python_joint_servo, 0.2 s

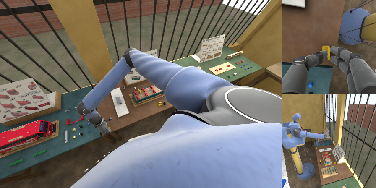R joints 73 3 -115 108 -70 -21 15, 437 142 45, -5 -1 -100, -100 1 5, 6, tips 0 -15 177, 15 13 179, -15 14 178. Torso joints 916. Base. Head -27 57. Camera 120 -35 919, 49 -25 -84, -46 -89 0
arm.servo_j([1.278, 0.048, -2.008, 1.878, -1.222, -0.365, 0.256])
arm.gripper.move(0.006)
arm.move_thumb(0.000, -0.015, 0.177)
arm.move_index(0.015, 0.013, 0.179)
arm.move_middle(-0.015, 0.014, 0.178)
torso.move(0.916)
base.move(0.000, 0.000, 0.000)
head.move(-0.478, 0.987)

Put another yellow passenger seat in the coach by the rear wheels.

arm.servo_j([1.274, 0.048, -2.010, 1.874, -1.217, -0.371, 0.252])
arm.gripper.move(0.000)
arm.move_thumb(0.000, -0.010, 0.177)
arm.move_index(0.015, 0.007, 0.179)
arm.move_middle(-0.015, 0.008, 0.178)
